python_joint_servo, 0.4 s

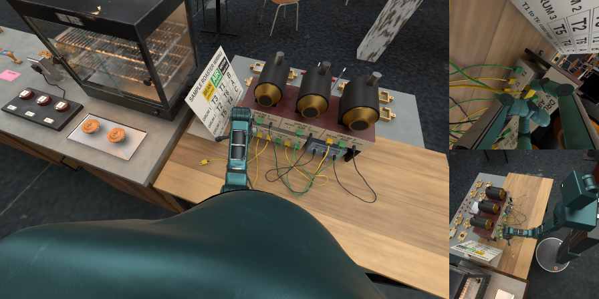R joints -14 22 91 -1 -111 16, 587 98 155, 67 -2 -74, 74 -2 67, 31, tips 0 30 106, 18 10 151, -18 10 150. Torso joints 834. Base. Head 19 60. Camera 94 22 852, 47 16 -87, 33 -94 0
arm.servo_j([-0.249, 0.386, 1.581, -0.016, -1.930, 0.273])
arm.gripper.move(0.031)
arm.move_thumb(0.000, 0.030, 0.106)
arm.move_index(0.018, 0.010, 0.151)
arm.move_middle(-0.018, 0.010, 0.150)
torso.move(0.834)
base.move(0.000, 0.000, 0.000)
head.move(0.334, 1.052)

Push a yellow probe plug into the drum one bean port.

arm.servo_j([-0.231, 0.468, 1.435, -0.011, -1.883, 0.251])
arm.gripper.move(0.016)
arm.move_thumb(0.000, 0.030, 0.105)
arm.move_index(0.002, 0.001, 0.142)
arm.move_middle(-0.002, 0.002, 0.141)
